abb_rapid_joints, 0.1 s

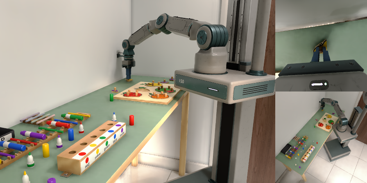R joints 95 75 25 47 -28 62 -20, 112 -695 31, 0 0 -100, -82 -58 0, 11. Torso joints 535. Base. Camera 982 878 369, -50 -83 -24, -86 51 1
MoveAbsJ [95.2,75.5,25.2,46.8,-27.6,62.1,-19.9], vmax, fine, tool0;
g_MoveTo 11.0;
Set_torso [535.4];
Set_base [0.0,0.0,0.0];

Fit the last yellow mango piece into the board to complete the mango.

MoveAbsJ [96.4,70.2,24.9,53.6,-26.8,60.9,-17.1], vmax, fine, tool0;
g_MoveTo 0.1;
